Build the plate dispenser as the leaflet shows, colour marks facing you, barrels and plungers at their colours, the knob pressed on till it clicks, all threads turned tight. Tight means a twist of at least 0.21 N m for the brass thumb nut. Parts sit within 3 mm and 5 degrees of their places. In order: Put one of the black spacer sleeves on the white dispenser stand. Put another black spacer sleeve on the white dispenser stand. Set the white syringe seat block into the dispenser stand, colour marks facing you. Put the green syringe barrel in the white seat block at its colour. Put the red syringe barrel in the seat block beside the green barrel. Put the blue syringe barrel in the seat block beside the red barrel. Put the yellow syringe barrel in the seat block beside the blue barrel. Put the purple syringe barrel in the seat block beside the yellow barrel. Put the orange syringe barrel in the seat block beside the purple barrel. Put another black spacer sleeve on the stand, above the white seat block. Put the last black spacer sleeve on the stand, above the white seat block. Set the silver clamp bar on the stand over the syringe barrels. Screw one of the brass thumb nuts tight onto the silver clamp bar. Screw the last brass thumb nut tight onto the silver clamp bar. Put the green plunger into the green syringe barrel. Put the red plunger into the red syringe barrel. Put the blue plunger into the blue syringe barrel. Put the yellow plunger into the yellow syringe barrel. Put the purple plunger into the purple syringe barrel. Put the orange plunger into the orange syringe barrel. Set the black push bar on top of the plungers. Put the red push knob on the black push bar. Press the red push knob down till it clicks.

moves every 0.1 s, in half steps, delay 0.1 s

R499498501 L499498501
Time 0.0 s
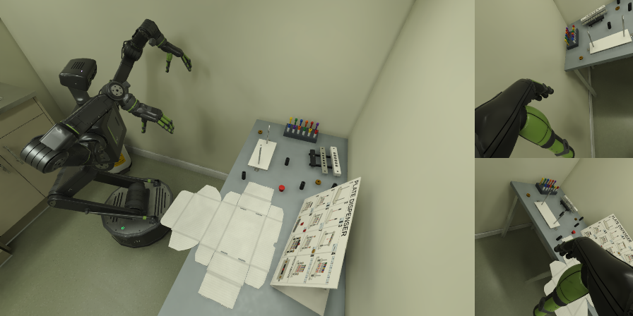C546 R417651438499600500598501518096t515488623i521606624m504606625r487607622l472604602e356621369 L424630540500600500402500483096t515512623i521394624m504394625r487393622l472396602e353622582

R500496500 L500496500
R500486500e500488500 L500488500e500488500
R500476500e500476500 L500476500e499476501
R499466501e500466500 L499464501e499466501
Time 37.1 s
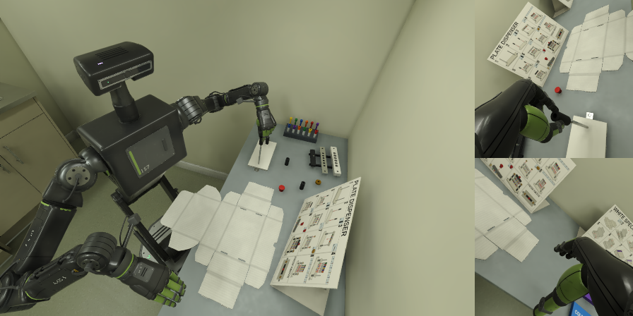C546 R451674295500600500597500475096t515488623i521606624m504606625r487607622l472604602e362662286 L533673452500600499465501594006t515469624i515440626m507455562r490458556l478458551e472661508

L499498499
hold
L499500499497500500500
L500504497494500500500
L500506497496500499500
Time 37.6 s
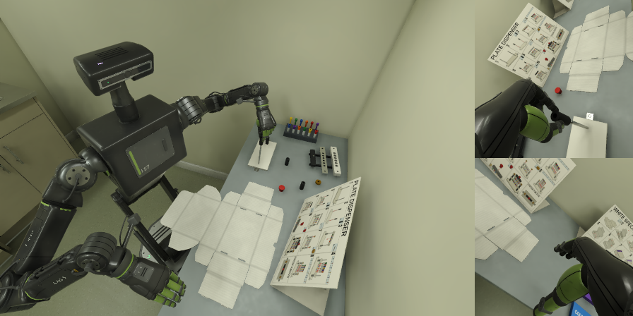C546 R451674295500600500597500475096t515488623i521606624m504606625r487607622l472604602e362662286 L533674452500600497465503594006t515469624i515440626m507455562r490458556l478458551e472662508

L500506500
L500508500
L499510499
hold
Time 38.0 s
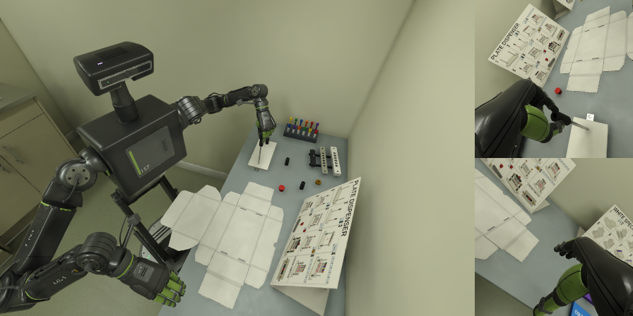C546 R451674295500600500597500475096t515488623i521606624m504606625r487607622l472604602e362662286 L534675452501600497466503594006t515469624i515440626m507455562r490458556l478458551e471663508

hold
hold
L500514500e493498502
L500530500499500501500
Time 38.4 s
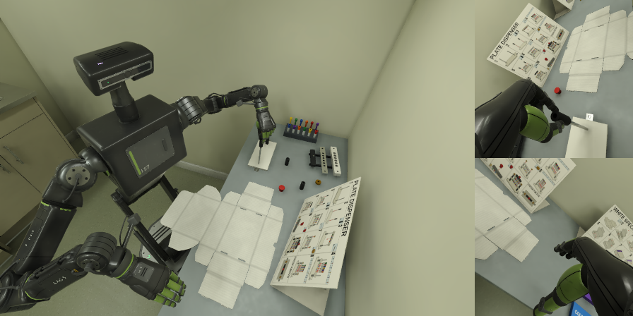C546 R451674295500600500597500475096t515488623i521606624m504606625r487607622l472604602e362662286 L534677452501600497466503594006t515469624i515440626m507455562r490458556l478458551e470663508

L501540501495500514500
L504546501490500529500
L507554501488500535500
L507560501488502535500
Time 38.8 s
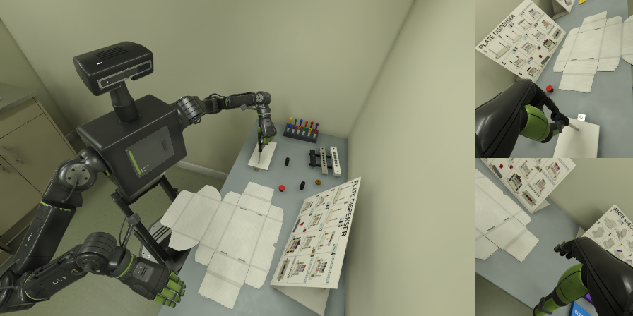C546 R451674295500600500597500475096t515488623i521606624m504606625r487607622l472604602e362662287 L534689452480597489465503594006t515469624i515440626m507455562r490458556l478458551e471664507

L506566503488502535500t502492498r500499500
L506568503489500533500
L503562500493500520500
L500550500497500506500e504506496
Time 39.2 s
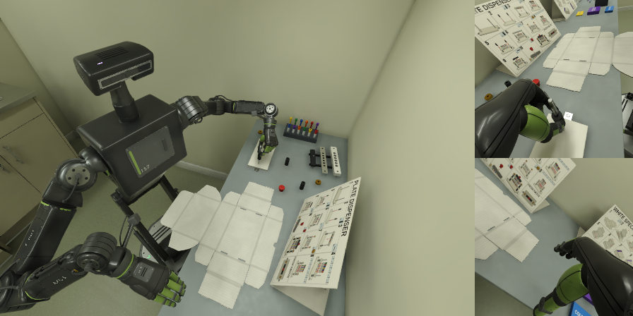C546 R451674295500600500597500475096t515488623i521606624m504606625r487607622l472604602e362662287 L534702452461590482465504594006t516469624i516440626m507455562r490457556l478458551e477665505

L497534500
L497522500
L499516499
L499514499
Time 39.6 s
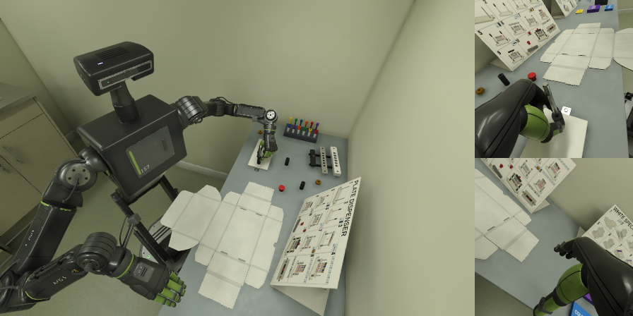C546 R451674295500600500597500475096t515488623i521606624m504606625r487607622l472604602e362662286 L534709452461590482465504594006t516469624i516440626m507455562r490457556l478458551e476666504

hold
L500502500
hold
hold
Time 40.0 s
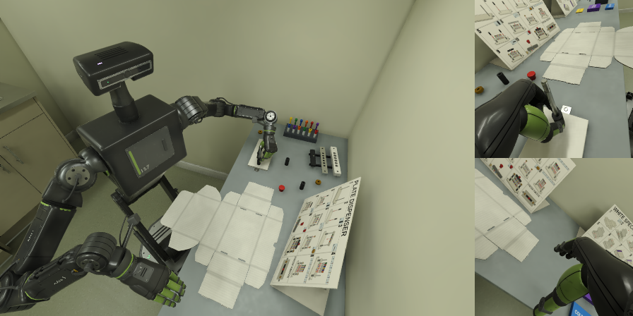C546 R451674295500600500597500475096t515488623i521606624m504606625r487607622l472604602e362662286 L534709452461590482465504594006t517469624i516441626m507455562r490457556l478458551e476666504

Lt500494499i501507498
L497500500t500498499i500502499
L497498500t500501500i500499500
L500496500t500503500i500497500
L506484503t500505500i499495500
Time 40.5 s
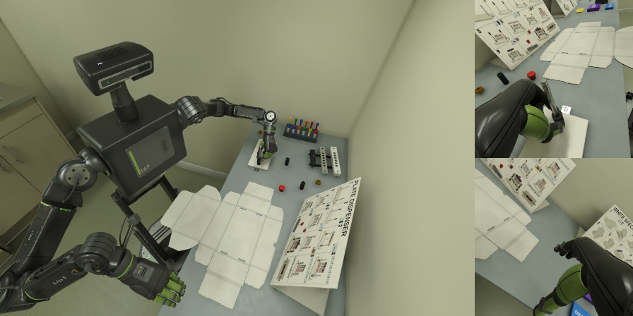C546 R451674295500600500597500475096t515488623i521606624m504606625r487607622l472604602e362662286 L534709452461590482465504594009t516471624i515439626m507455562r490457556l478458551e476666504

L512468505t499510500i499488499m500501505r500501502l500502504
L517450508t499506500i499491499m500501504r500502506l500501503
L523440507501502499500t499502500i500495500m499501508r500501504l501502506
L527438497503506494500m499500506r500501503l500500504
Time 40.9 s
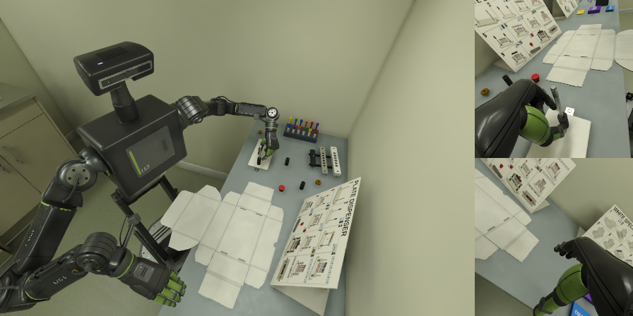C546 R451674295500600500597500475096t515488623i521606624m504606625r487607622l472604602e362662286 L538700454462591483466504594020t516478624i515429625m507456567r490459561l478460554e480663505

L523440483502508491500m499500506r500500502
L521448459504510490500m500500504l500500502e534470498
L517458437506510487500r500500502e539466495
L511470419505512486500m500500502r500500502e541468491
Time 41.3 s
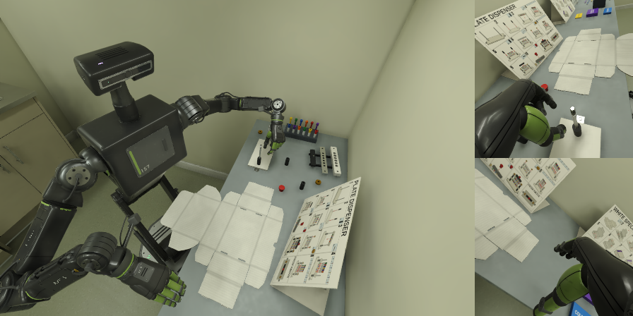C546 R451674295500600500597500475096t515488623i521606624m504606625r487607622l472604602e362662286 L543690448467594487472503596019t515477624i515429626m506457573r490459562l478460558e488656504

L504478409503512484500r500500502l501500501e543464488
L491482408503512484500r500500502
L476482411503512484500r500500502
L456482417502512483500l500501501
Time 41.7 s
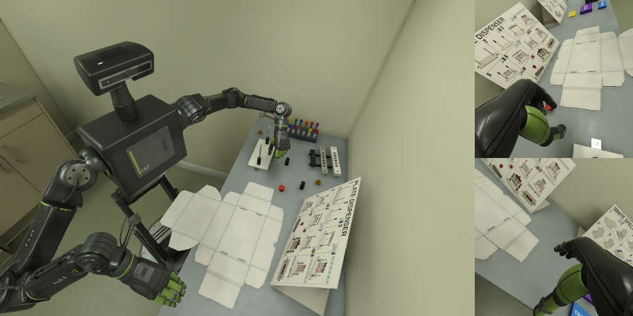C546 R451674295500600500597500475096t515488623i521606624m504606625r487607622l472604602e362662287 L543685426478597495483501598019t515477624i515429626m506457574r490459565l479460559e497648502

L438484422502512483500
L424486429502514483500
L417484433500514482500
L422484440499512483500
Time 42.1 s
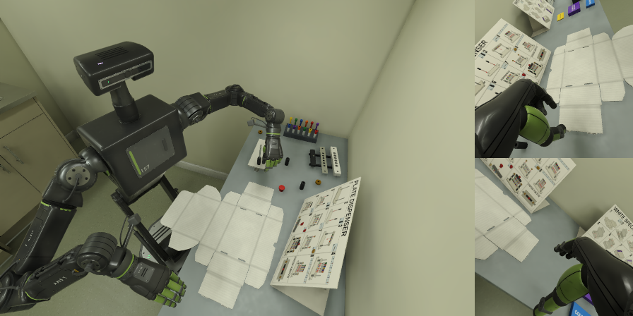C546 R451674295500600500597500475096t515488623i521606624m504606625r487607622l472604602e362662287 L529682410491600499493501600019t515477624i515429626m506457574r490459566l478461560e500643501

L428488448499512486500
L447492463500508492500
L465494476500506494500
L482496487
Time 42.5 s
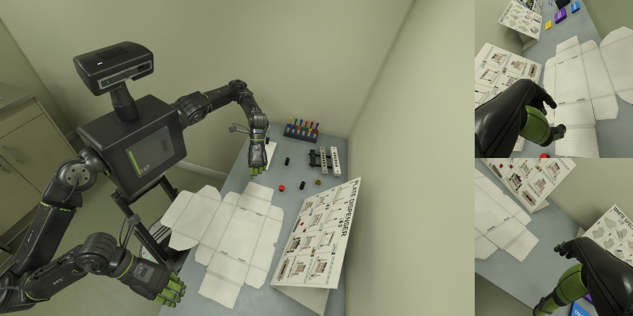C546 R451674295500600500597500475096t515488623i521606624m504606625r487607622l472604602e362662287 L518680402499600500499500600019t515477624i515429626m506457574r490459566l478461560e504634499

hold
L499498501
hold
hold
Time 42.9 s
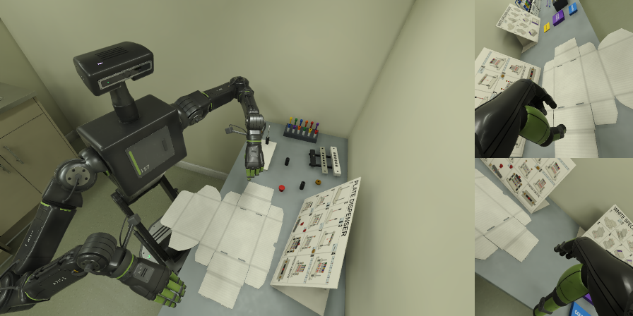C546 R451674295500600500597500475096t515488623i521606624m504606625r487607622l472604602e362662287 L516680401500600499500501600019t515477624i515429626m506457574r490459566l478461560e505633499

hold
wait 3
L499498501
hold
hold
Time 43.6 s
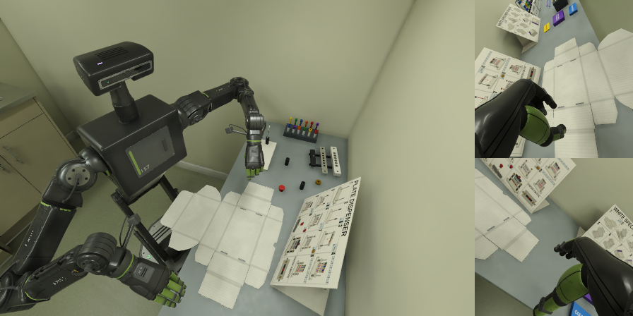C546 R451674295500600500597500475096t515488623i521606624m504606625r487607622l472604602e362662287 L516680401499600499500501600019t515477624i515429626m506457574r490459566l478461560e505634499

B500501500
B499507497
B498518491
L503500506499500499500 B496531484
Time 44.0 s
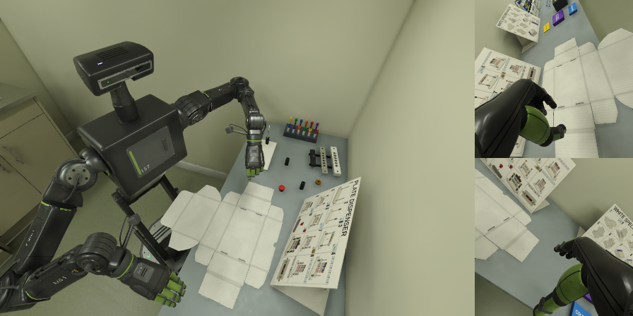C546 R450675296500600501596500474096t515488623i521606624m504606625r487607622l472604602e362662290 L517680401500600500502500600019t515477624i515429626m506457574r490459566l478461560e508634501

B495542479
B494551476
B493555474
B493556473
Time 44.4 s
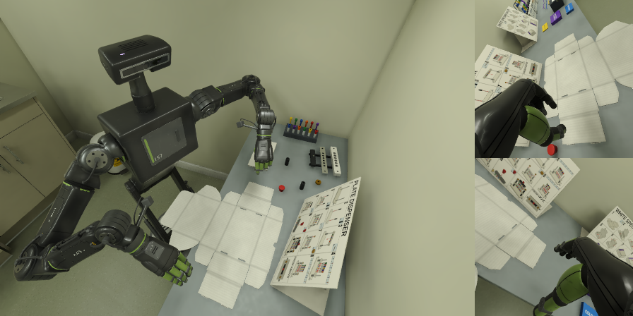C546 R456674313500600500594500467096t515488623i521606624m504606625r487607622l472604602e367662312 L530680413500600499509501600019t515477624i515429626m506457574r490459566l478461560e526635512

B494552474
B495546477
B496537481
B497526487
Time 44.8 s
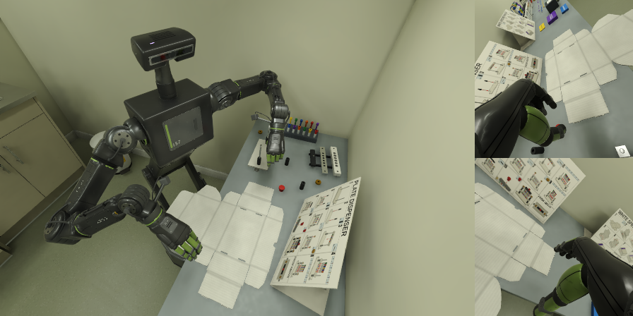C546 R461674329500600500591500460096t515488623i521606624m504606625r487607622l472604602e371662333 L543680423500600499517501599019t515477624i515429626m506457574r490459566l478461560e545634520

B498514493
hold
hold
hold
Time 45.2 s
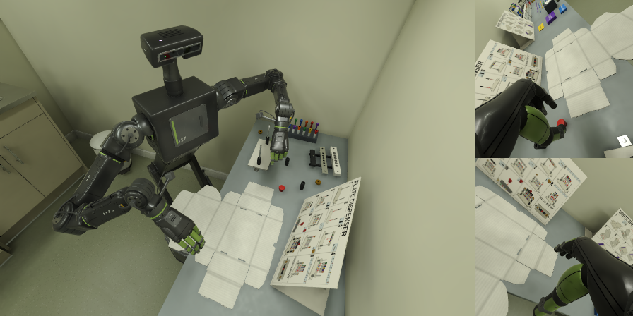C546 R461674329500600500591500459096t515488623i521606624m504606625r487607622l472604602e372662336 L544680423500600499517501598019t515477624i515429626m506457574r490459566l478461560e549633521

hold
hold
hold
hold
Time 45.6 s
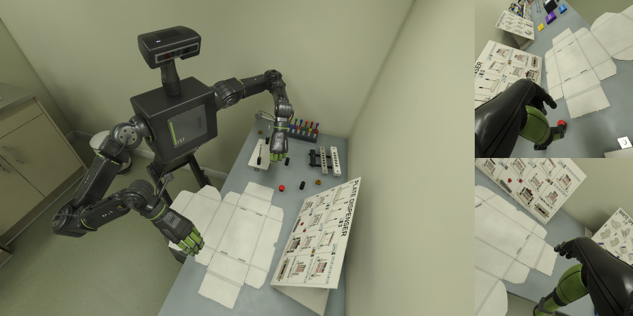C546 R461674330500600500591500459096t515488623i521606624m504606625r487607622l472604602e372662336 L544680423500600499517501599019t515477624i515429626m506457574r490459566l478461560e548634521

hold
hold
L513502506500492500500t500506500i500495500
L532508513500484500500
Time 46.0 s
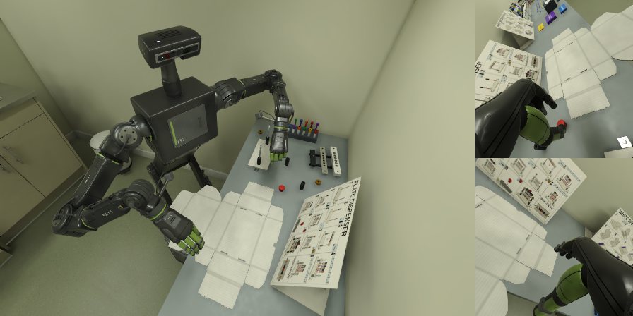C546 R461674330500600500591500459096t515488623i521606624m504606625r487607622l472604602e372662336 L545680423500600499515501599020t515478624i515428626m506457574r490459566l478461560e548636522

L553514519500476500500t500505500
L568520523500468500500
L575522527500464500500
L577522529501462499500
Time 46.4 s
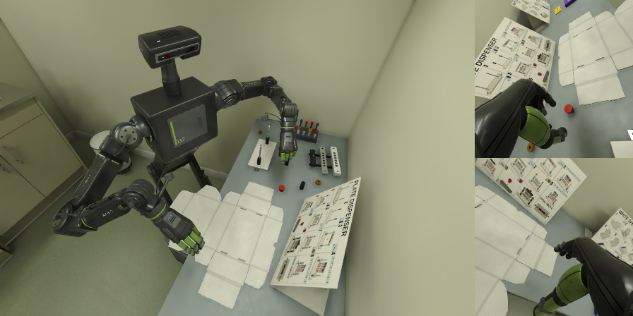C546 R461674330500600500591500459096t515488623i521606624m504606625r487607622l472604602e372662336 L562685429499600499488501599027t515483624i515424626m506457574r490459566l478461560e542647525

L576520526501462499500
L576520526501464499500e492506506
L576520526501464499500
L576520526499464499500
